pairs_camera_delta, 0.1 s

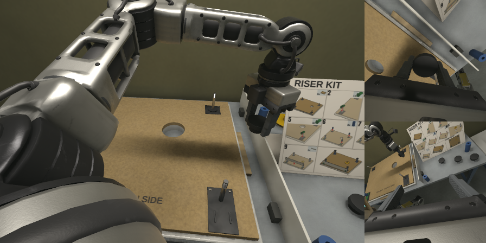R 363 149 -35, 0 -4 100, 96 27 1, 110. L 197 7 440, 1 79 62, 34 58 -74, 52. Base. Head 50 38. Camera 1233, 0 -79 -62

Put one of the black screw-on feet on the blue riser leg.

R: position x=+0 y=+0 z=+0 rotation rx=-0.1 ry=+0.0 rz=+0.0 | L: position x=-44 y=-20 z=+26 rotation rx=+0.0 ry=-6.7 rz=-5.3 grip=-10 | base forward=+0 left=+0 turn_left=+0.0
